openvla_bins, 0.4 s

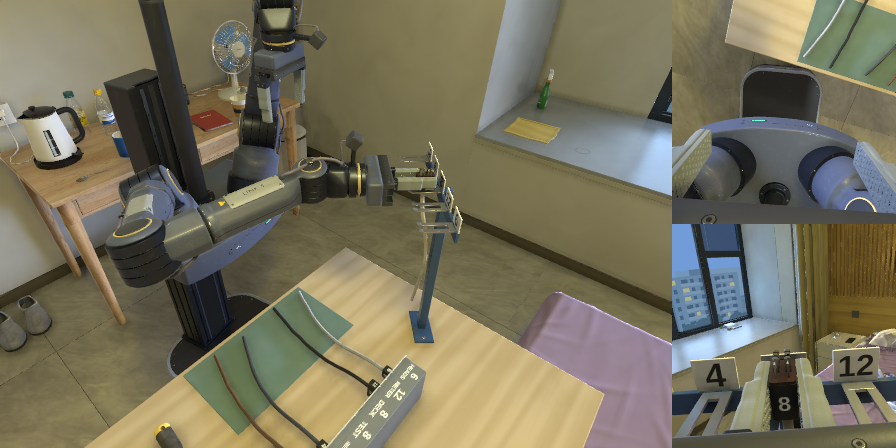R 176 -86 788, 100 -2 1, 2 61 -79, 17. L -111 -253 891, 0 79 61, -49 54 -69, 110. Base. Camera 858, 0 -79 -61

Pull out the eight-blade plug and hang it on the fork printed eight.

129 131 130 128 128 128 0 128 128 128 128 128 128 255 128 128 128
